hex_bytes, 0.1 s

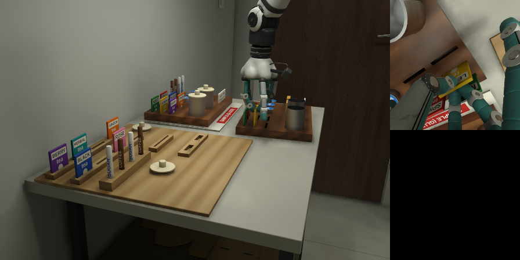R 187 293 1063, -1 100 1, -97 -1 26, 4, tips 0 -9 147, 91 -30 145, 7 8 147, -6 8 147, -96 -31 142. Base. Camera 1174, 0 33 95, 100 -1 0

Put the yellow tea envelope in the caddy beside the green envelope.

7FC80181C800800800FFF800800800800800800800800800800800800800800800800800800
